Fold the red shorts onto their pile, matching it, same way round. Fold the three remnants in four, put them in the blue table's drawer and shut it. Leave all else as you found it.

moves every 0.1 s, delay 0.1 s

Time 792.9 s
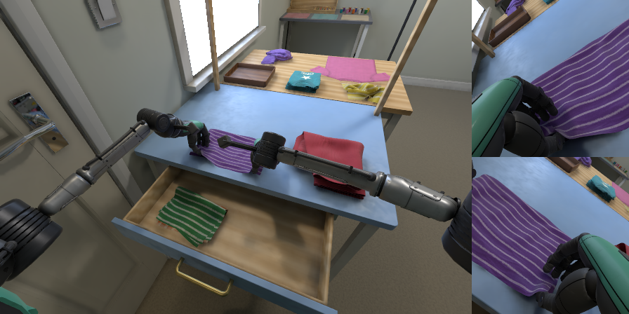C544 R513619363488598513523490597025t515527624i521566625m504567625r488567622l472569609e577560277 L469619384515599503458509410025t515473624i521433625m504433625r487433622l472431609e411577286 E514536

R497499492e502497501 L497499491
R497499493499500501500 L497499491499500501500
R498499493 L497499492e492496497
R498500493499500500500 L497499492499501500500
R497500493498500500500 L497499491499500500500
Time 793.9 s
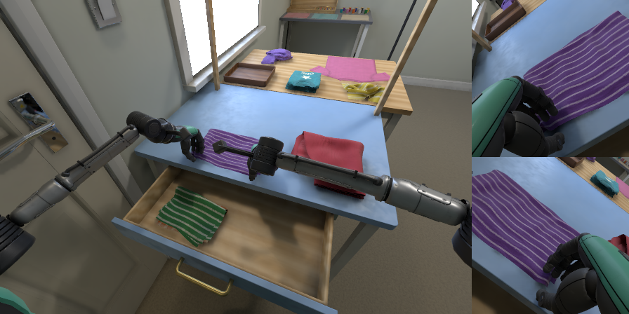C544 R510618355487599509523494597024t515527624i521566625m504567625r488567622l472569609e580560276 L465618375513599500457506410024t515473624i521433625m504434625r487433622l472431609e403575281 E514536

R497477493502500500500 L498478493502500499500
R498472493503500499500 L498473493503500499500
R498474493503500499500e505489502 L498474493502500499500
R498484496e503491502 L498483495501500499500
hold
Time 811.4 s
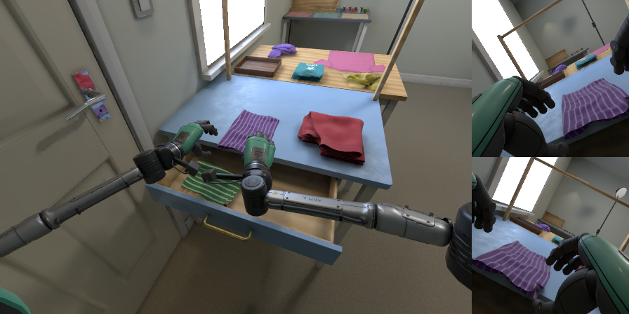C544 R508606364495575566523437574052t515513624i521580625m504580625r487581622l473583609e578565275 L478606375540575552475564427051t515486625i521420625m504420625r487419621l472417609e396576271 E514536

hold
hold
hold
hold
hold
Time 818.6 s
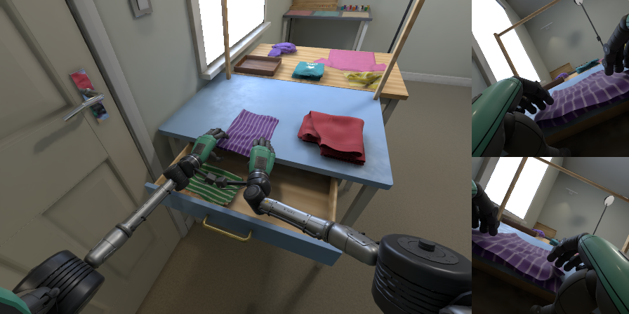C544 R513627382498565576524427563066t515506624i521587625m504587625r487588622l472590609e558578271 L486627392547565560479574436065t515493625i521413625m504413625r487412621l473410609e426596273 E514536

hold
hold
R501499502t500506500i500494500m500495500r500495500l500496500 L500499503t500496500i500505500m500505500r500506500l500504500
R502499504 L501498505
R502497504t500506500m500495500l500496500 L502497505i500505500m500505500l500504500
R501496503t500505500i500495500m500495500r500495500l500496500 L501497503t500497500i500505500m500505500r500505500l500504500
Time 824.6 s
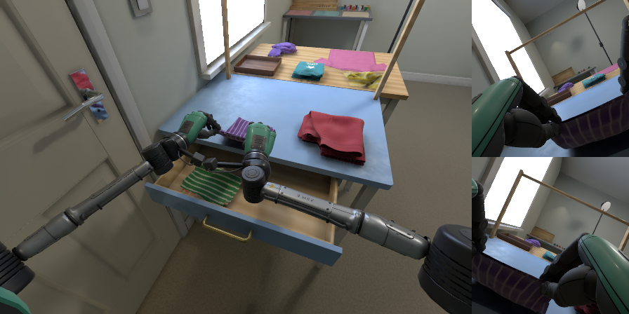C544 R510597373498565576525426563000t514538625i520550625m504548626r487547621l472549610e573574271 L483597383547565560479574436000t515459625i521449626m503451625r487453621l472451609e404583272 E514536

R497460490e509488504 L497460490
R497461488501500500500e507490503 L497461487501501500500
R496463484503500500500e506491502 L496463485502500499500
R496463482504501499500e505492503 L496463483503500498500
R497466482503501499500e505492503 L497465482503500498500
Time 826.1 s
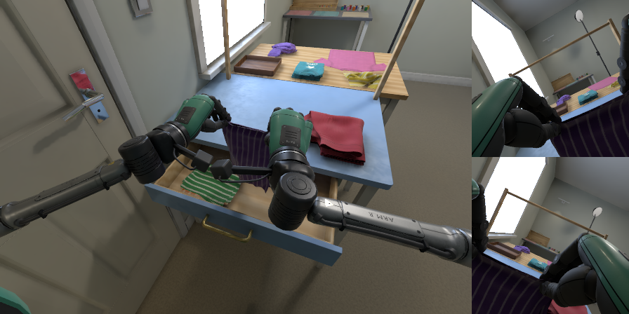C544 R520572343498564576524426563000t514538625i520550625m504548626r487547621l472549610e595567264 L494573354547565560478574436000t515459625i521449626m503451625r487453621l472451609e390568270 E514536

R512511482497500500500 L512511482498501501500
R512510482 L512511482498500501500
R512511482498500500500 L512511482498500501500
R512511482497499500500e514498486 L512512482498501502500
R509511484497499501500e512497488 L509511484498501502500
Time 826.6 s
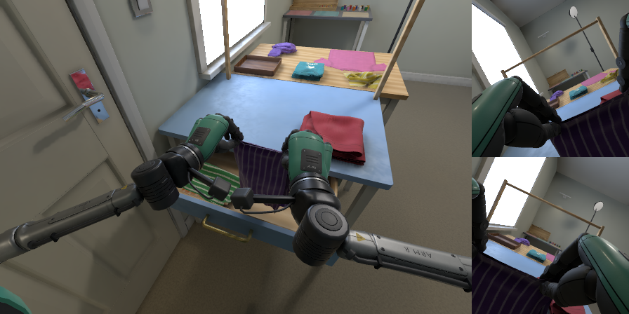C544 R527579333497568574524429566000t514538625i520550625m504548626r487547621l472549610e603569255 L500579344546568557477571434000t515459625i521449626m503451625r487453621l472451609e393574268 E514536

R506511487497500501500 L506511487497500501500
R505511488497500500500 L505510488497500501500
R505510488497499500500 L504510488497501502500
R503506492 L503506493
R501502498499500500500 L501502498
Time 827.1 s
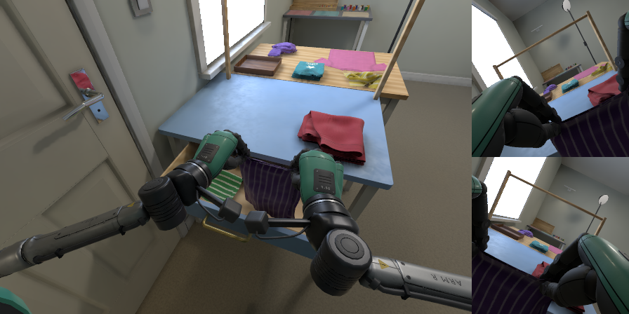C544 R530584326496571570524433570000t514538625i520550625m504548626r487547621l472549610e608569249 L503585336544572553474567431000t515459625i521449626m503451625r487453621l472451609e395577267 E514536

R500500500
hold
hold
hold
hold
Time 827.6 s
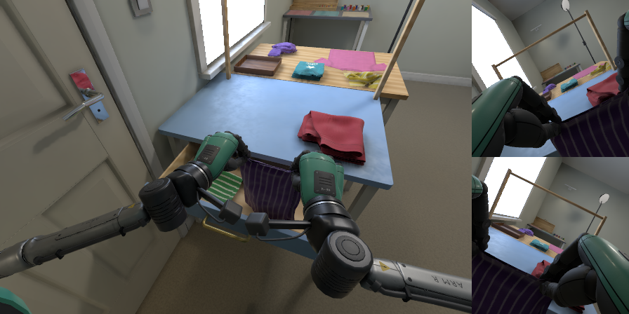C544 R530585326496572570524433570000t514538625i520550625m504548626r487547621l472549610e608569248 L504585336544572553474567431000t515459625i521449626m503451625r487453621l472451609e395577267 E514536

hold
hold
hold
hold
hold
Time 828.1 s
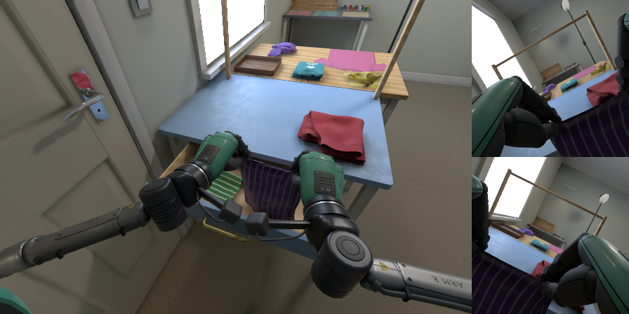C544 R530585326496572570524433570000t514538625i520550625m504548626r487547621l472549610e608569248 L504585336544572553474567431000t515459625i521449626m503451625r487453621l472451609e395577267 E514536

hold
R500507499499500500500 L499507499
R500513500 L500513500499500500500e500500498
R503512508498499501500 L503512508498500501500
R507508518498499501500 L507508518498501501500
R510507523497500500500 L509507523498501501500
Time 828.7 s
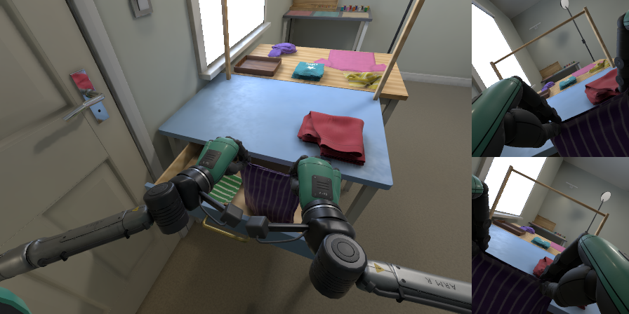C544 R531589327495573568524434572000t514539625i520550625m504548626r487547621l472549610e608570248 L504589338544573552473566430000t515459625i521449626m503451625r487453621l472451609e396578267 E514536

R509506523497500500500e502493505 L509507523497500502500
R508507520496499501500 L507507520496500503500
R507508518495498501500 L506507518495501503500
R507508518494499501500 L506508518495501503500
R508508518494499501500 L507508518495501503500
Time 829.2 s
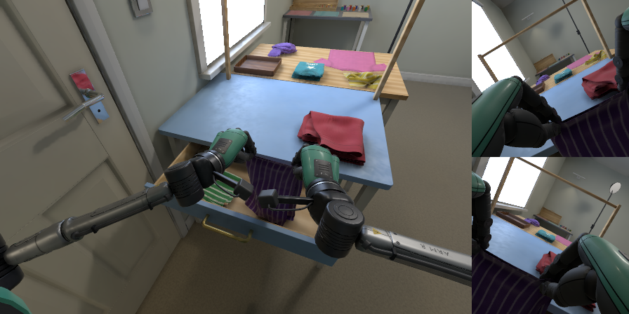C544 R535594338493577563524440576000t514539625i520550625m504548626r487547621l472549610e609567249 L508594349542578546470560426000t515459625i521449626m503451625r487453621l472451609e402580275 E514536

R508508518494498501500 L507509519494501503500
R507509518493498501500 L507509518494501503500
R506510516494499500500e498495507 L506510516495501503500
R506511514496499500500e498496507 L505511515496501502500
R505512514496499501500e497498505 L504511514496501502500
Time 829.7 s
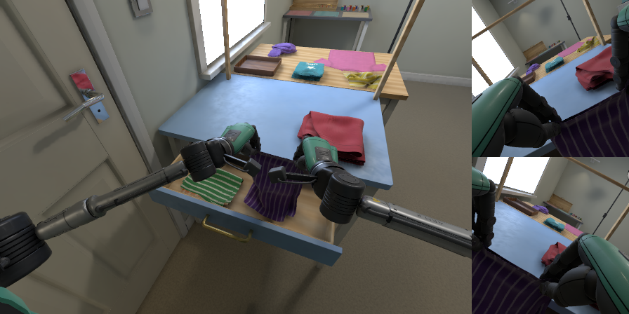C544 R539599348491584553523450584000t514539625i520550625m504548626r487547621l472549610e608565252 L512599358538585537465550421000t515459625i521448626m503451625r487453621l472451609e409579283 E514536

R506512514496499501500e496499505 L505512514497500502500
R506511513496499500500 L505511514497500502500
R505512512496499500500 L505511512496501502500
R503507508 L502506508
R501502502499500500500
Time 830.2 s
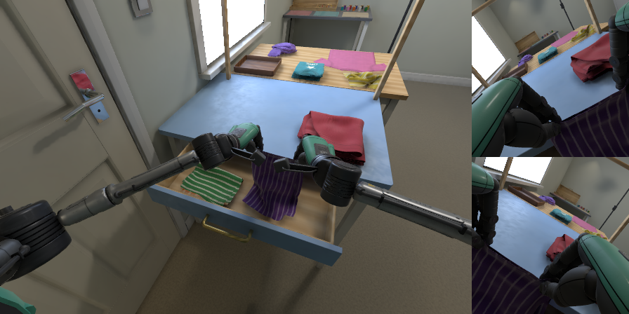C544 R542606355489588546521457588000t514539625i520550625m504548626r487547621l472549610e606564255 L515606366535589531462543418000t515458625i521448626m503450625r487453621l472451609e415578288 E514536

R500499499
hold
hold
L500500500
hold
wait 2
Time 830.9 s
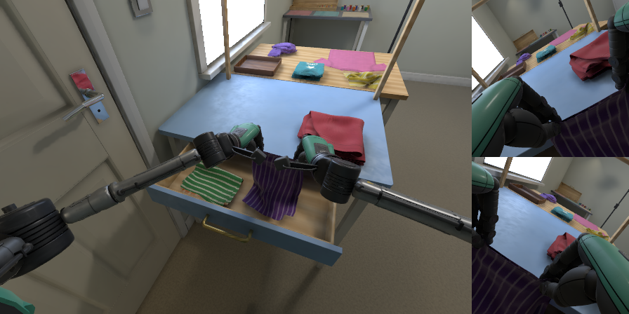C544 R542606356489588545521457588000t514539625i520550625m504548626r487547621l472549610e606564255 L515607366535589530462543418000t515458625i521448626m503450625r487453621l472451609e415578288 E514536

R503501506499500500500 L502501506499500501500
R505502513497500501500 L505502513498500501500
R506502516497499501500 L506502516497501502500e511492513
R506502515497499500500 L506503515497501502500e510491512
R505505512497499500500 L504504512497500501500
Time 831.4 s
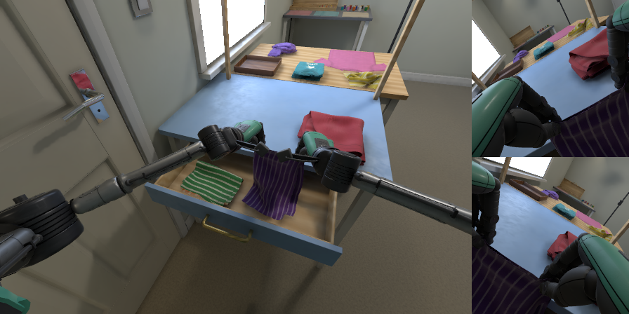C544 R544608361488590542521461590000t514539625i520550625m504549626r487547621l472549610e604564257 L517608371533590527460539417000t515458625i521448626m503450625r487453621l472451609e419576291 E514536

R504507509497499501500 L503507509497500501500
R503508507497500501500 L503508508498501502500
R503508507497500500500 L503508507498501502500
R502505504 L501505504
R501501501
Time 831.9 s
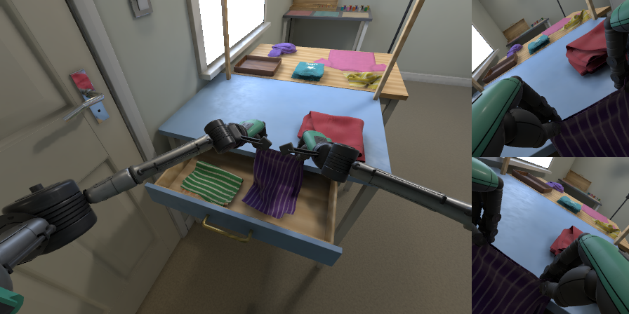C544 R546612365487592537521466592000t514539625i520550625m504549626r487547621l472549610e602563260 L519612376531593522458534416000t515458625i521448626m503450625r487453621l472451609e424575295 E514536

hold
hold
hold
R501505501499500500500 L500505501499500500500
R501510501 L500510501
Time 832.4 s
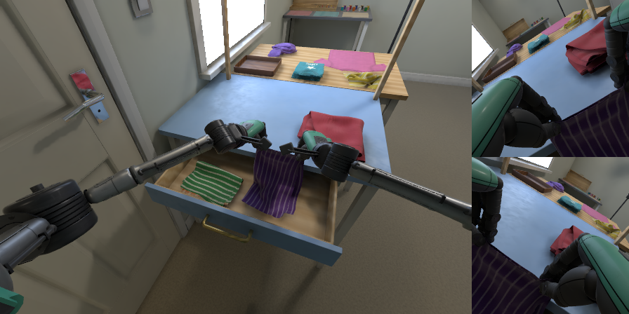C544 R546612366487592537521466592000t514539625i520550625m504549626r487547621l472549610e602563260 L519612376531592522458534416000t515458625i521448626m503450625r487453621l472451609e424575296 E514536

R501511501499499500500 L500511501499500501500
R500511500499499500500e499500501 L500511500499500501500
R498511495500500500500 L498511496500500500500
R497510490502501500500 L496511490501500499500
R496511488503501500500 L495510488502499499500
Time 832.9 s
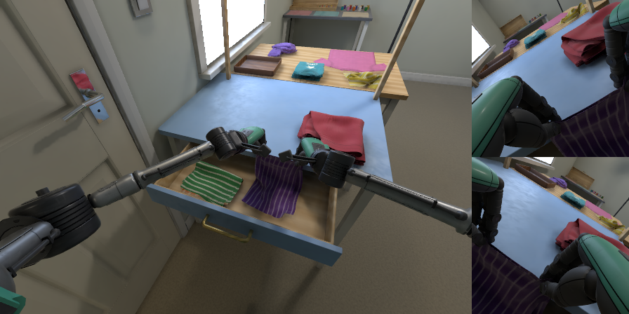C544 R545618364487592536520467592000t514539625i520550625m504549626r487547621l472549610e601565260 L519619375531593521458533415000t515458625i521448626m503450625r487453621l472451609e425576294 E514536

R495511487 L494511488503499499500
R496512487502500500500 L495513487
R495513486502500499500 L495514486502500499500
R495515486502501499500 L494514486
R494514486 L494514486501500499500
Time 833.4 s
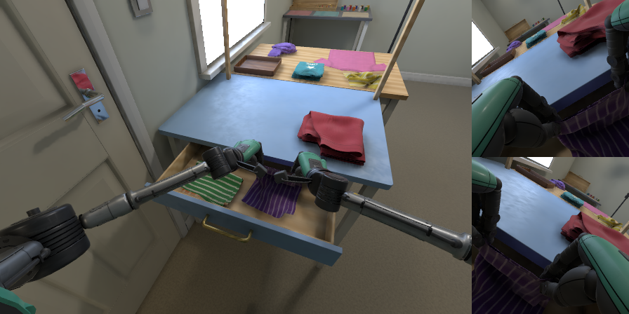C544 R543625358488591540521463591000t514539625i520550625m504549626r487547621l472549610e601570256 L516625368532591525460537416000t515458625i521448626m503450625r487453621l472451609e421582288 E514536

R495514486500500500500 L494515487500500500500
R496515487498499501500e501504496 L495516488499500501500
R495516488497499501500e500503498 L495516488498500502500
R495516488497499500500e499504498 L494516488497501502500
R495516488497499500500e499504497 L494515488497501501500
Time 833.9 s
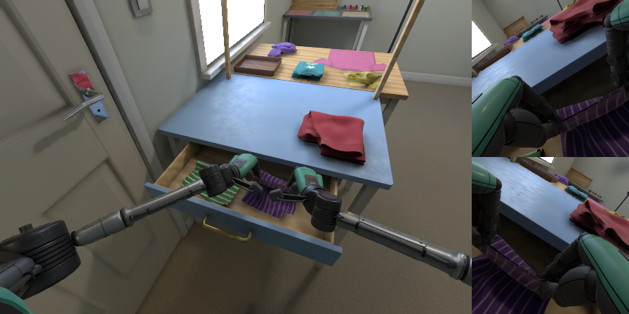C544 R540634350487592538521465591000t514539625i520550625m504549626r487547621l472549610e601574253 L513634361531592524459535416000t515458625i521448626m503450625r487453621l472451609e418586283 E514536

R495514488497499501500 L495514488497500501500
R496512490497500501500 L496512490497500502500
R497510492497500500500 L497510493497501502500
R498508494496499500500 L497508495497501502500
R498508494 L497507495497501502500
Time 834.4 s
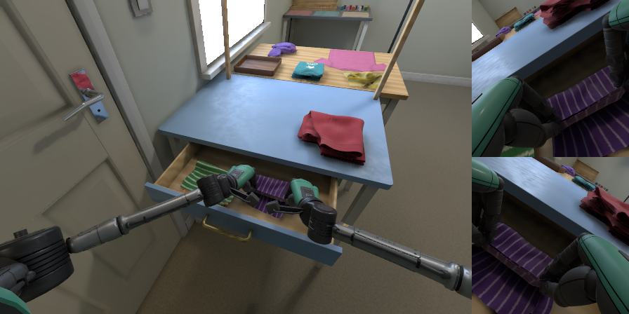C544 R538641345486593533520470593000t514539625i520550625m504549626r487547621l472549610e600576252 L511641356529594518457530415000t515458625i521448626m503450625r487453621l472451609e416586280 E514536

R499504496498499500500 L498504496
L499501499
R501499500 L500500500
hold
hold
R499501498499500500500 L498501499499500501500
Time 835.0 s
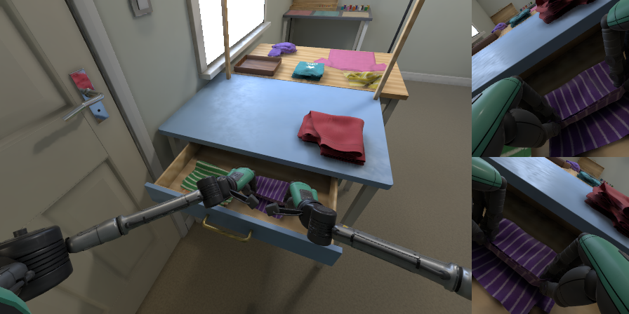C544 R537642344485594530519473594000t514539625i520550625m504549626r487547621l472549610e600577252 L510642354528595516456527414000t515458625i521448626m503450625r487453621l472451609e416586281 E514536

R497502496497500501500 L497502497497500501500e497494505
R496502494496499501500 L497502497496501502500
R497502495496499500500 L496502497497501502500
R497503495496499500500 L497502497497501502500
R497502495496499501500 L497502497496501502500
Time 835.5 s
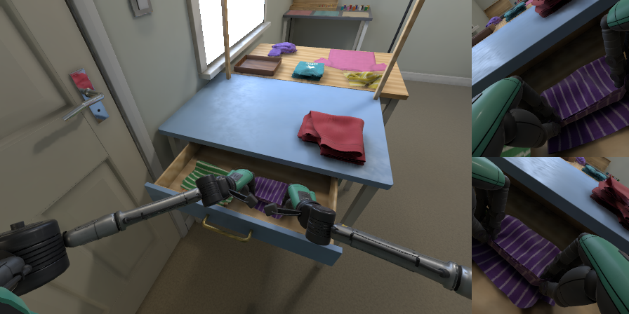C544 R535644341484596524519479596000t514539625i520550625m504549626r487547621l472549610e600576252 L509644352525596511455522413000t515458625i521448626m503450625r487453621l472451609e415584282 E514536

R498502496496499501500 L497502498496500502500
R498502497496499500500 L497503498497500502500
R499502497
R500501498499500500500
hold
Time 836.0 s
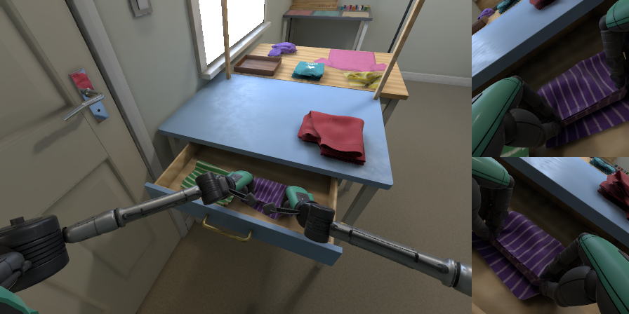C544 R534645339483597519517484597000t514539625i520550625m504549626r487547621l472549610e600576253 L508645351523597506454516413000t515458625i521448626m503450625r487453621l472451609e415582284 E514536

L499499500
Rt503523491 Lr500499500
Rt502515494i500493497m500498497r500505501l499505500 Lt502487495i499508497m501500499r500495501l499495500
R500499499t501500498i501508501m500509499r499515501l498513501 L499499500t501502498i500496499m501491500r499486501l499489501
R500499498t501489499i501515501m500514500r499517500l499518500 L499499499499500501500t500513500i500487500m501484501r500484501l500483500
R500499498499500500500t500487500i500514500m501514500r501512500l501516500 L499498498t500516500i500484500m500486500r501489500
R499498498t500487501i500512499m500511500r501508499l502509499 L500498497499501500500i500487499m500490500r501491499l501493499
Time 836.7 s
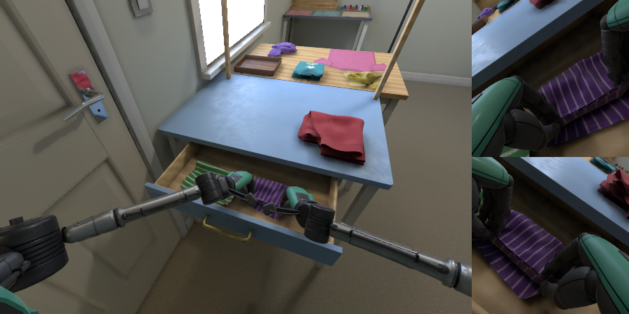C544 R534645339483597518518485597002t515539623i521556626m504556625r487559622l471560610e600576253 L507645351522597505454515413002t515460623i521444626m504443625r487442622l471441610e414582284 E514536

R499498498499499501500t500495500i500505499 L500498498499501500500t500506500i500496499m500497500l501495500
R499498498t500499500i500501500 L500498499499500501500
R499498499498500500500 L500498498499500501500
R499497499i500499500 L500497498499500501500
R499495498499500500500 L499496498499500501500
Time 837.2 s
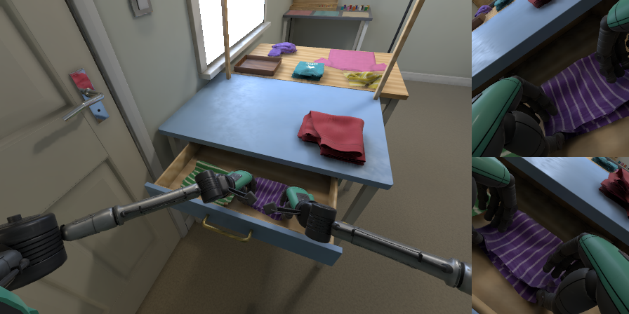C544 R534644338482597516517487598024t515527624i521567626m504567625r488566621l473569609e600575253 L507644350521598503453513413025t515473624i521433625m504434625r488433621l473432610e414581284 E514536

R499492498e503493502 L499493497
R499489499 L499489497
R500485499501500500500 L499484499500500499500
R500481499502500500500 L500481499502500499500
R501475500504501499500 L500475500504500498500
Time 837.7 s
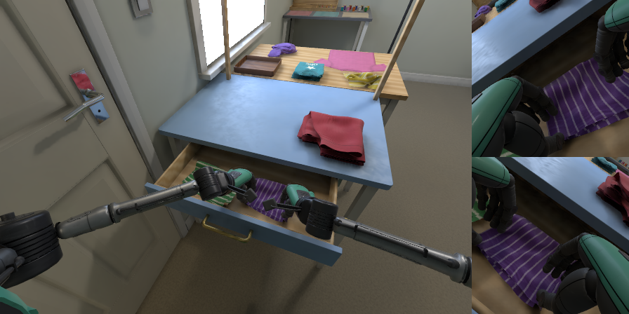C544 R533639337482597516517487598024t515527624i521566625m504567625r488566621l473569609e602573254 L507640349521598503453512413025t515473624i521434625m504434625r488433621l473431610e412580285 E514536

R500471500506501499500 L500471500505499497500
R500469500507501499500 L499470498506499496500
R500471499507501499500e507493499 L499471496506499496500
R499474497507501499500e506494499 L498474495506499497500
R498479496506502499500e504497498 L498479494505499497500
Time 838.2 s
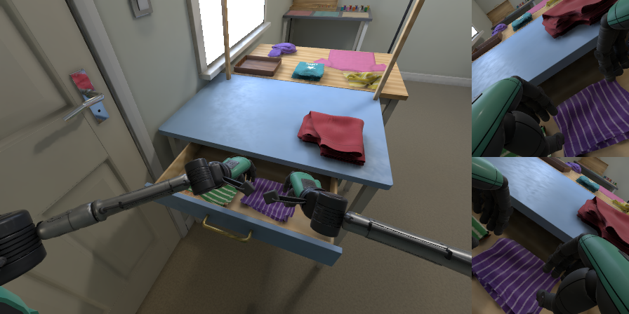C544 R534624338484595526519477595024t515527624i521566625m504567625r488566621l473569609e605569252 L507624349526596512455523414025t515473624i521434625m504434625r488433621l473431610e407577283 E514536

R499488497 L499487496503499498500
R500496499501500500500
R500500500 L500500500
hold
hold
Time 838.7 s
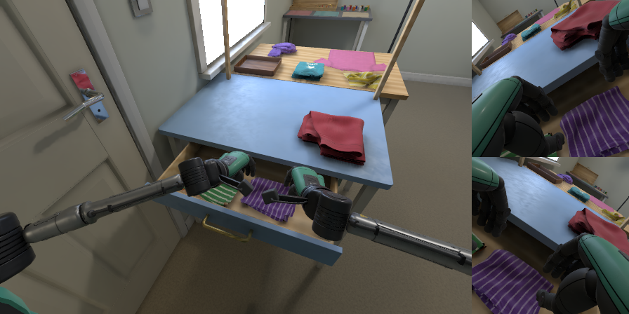C544 R533618337486594532520471594024t515527624i521566625m504567625r488566621l473569609e607568251 L506618347529594517457529414025t515473624i521434625m504434625r488433621l473431610e404576281 E514536

hold
R511493493501500499500t500494500i500506500m500505500r500506500l500506500 L489497483506497499500t500502500i500498500m500498500r500498500l500498500
R523486487502500498500t500489500i500512500m500511500r500512500l500512500 L479493466512493499500e475500470
R528483484503500498500t500484500i500516500m500516500r500513501l500515500 L476491459514492498500e473498465
R528483484503500499500t500487500i500513500m500513500r500513500l501510500 L477493460515492498500e476497465
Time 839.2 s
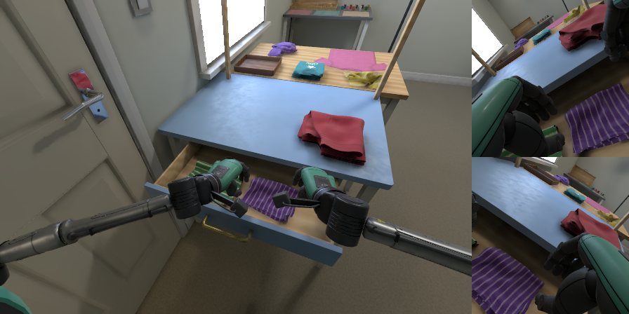C544 R540615333487593534519469593038t515520624i521574625m504574625r488574621l473577609e611566247 L500616339528591530463539416027t515475624i521432625m504432625r488432621l473430610e399577274 E514536

R529486486502500498500 L478504463515494498500
R529488487503500498500t500496500l500504500 L479513467516496498500
R528489487503500498500 L480518468517497499500
R527488487503500498500 L482519469516498499500
R522490489502500498500 L488521477512499499500
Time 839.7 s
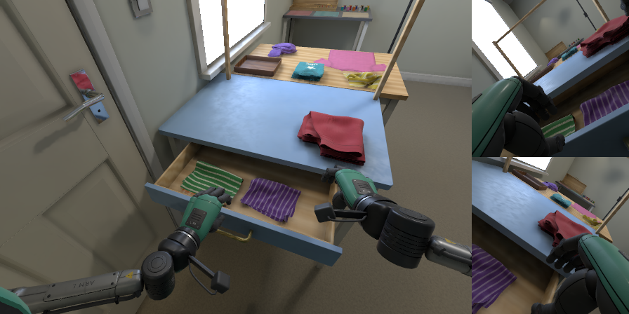C544 R555607326490592539518463591060t515509624i521584625m504584625r487585621l473587609e621559233 L489620321527577557472563428028t515475624i521432625m504432625r488431621l473430610e389576256 E514536

R517493492 L494524487507499500500
R515495495 L496525493504499500500e506510494
R514494495 L497525494503499500500e507510496
R511495495 L498524497502499500500
R508497496 L499522500
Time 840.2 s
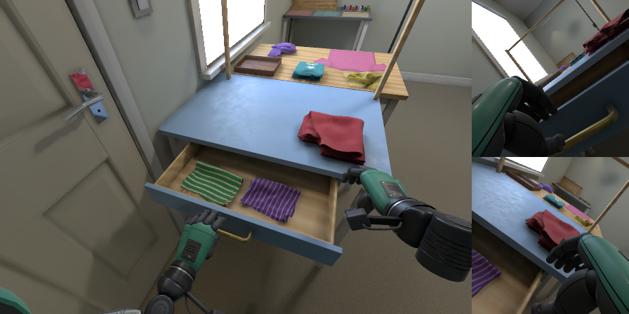C544 R564603322492591540517462591060t515509624i521584625m504584625r487585621l473587609e625552223 L486633315526570566474571435028t515475624i521432625m504432625r488431621l473430610e390580249 E514536

R504499498 L500514501
R502499500
hold
hold
L501504503
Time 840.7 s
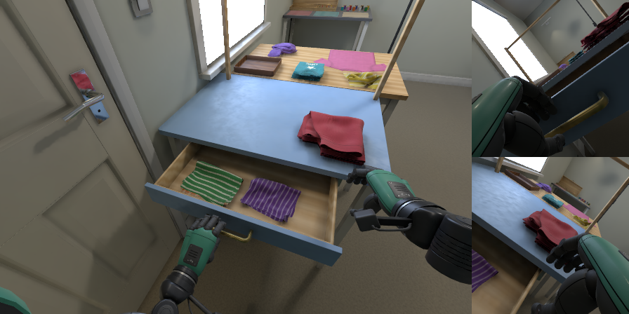C544 R566603321492591540517462591060t515509624i521584625m504584625r487585621l473587609e626551220 L485638316526570567474572435028t515475624i521432625m504432625r488431621l473430610e393583248 E514536

L503509506
L503510507
L502508506
L502505505
L501503504
